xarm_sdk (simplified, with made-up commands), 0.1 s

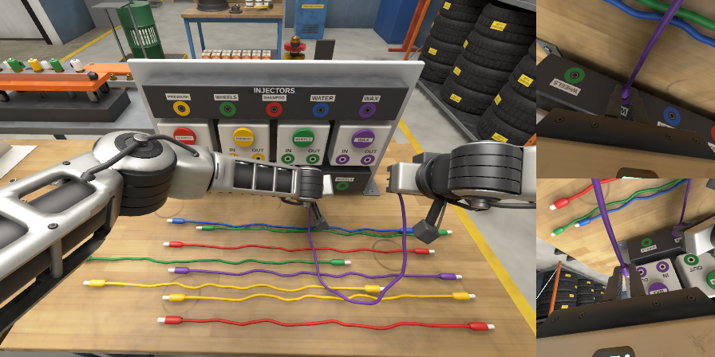R 448 -268 194, 61 -7 -79, 13 99 1, 13. L 555 -110 58, 61 -18 -77, 2 98 -21, 13. Base. Head 0 46. Camera 118 1 555, 70 0 -72, 0 -100 0
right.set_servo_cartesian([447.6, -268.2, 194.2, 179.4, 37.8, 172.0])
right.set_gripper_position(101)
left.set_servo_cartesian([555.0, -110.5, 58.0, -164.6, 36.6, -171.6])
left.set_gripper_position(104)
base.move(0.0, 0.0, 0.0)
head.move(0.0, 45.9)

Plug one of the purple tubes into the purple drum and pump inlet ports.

right.set_servo_cartesian([449.2, -268.4, 192.7, 179.3, 37.7, 172.0])
right.set_gripper_position(1)
left.set_servo_cartesian([578.6, -109.4, 58.7, -164.1, 39.1, -171.8])
left.set_gripper_position(0)
base.move(-0.3, 0.1, 0.0)
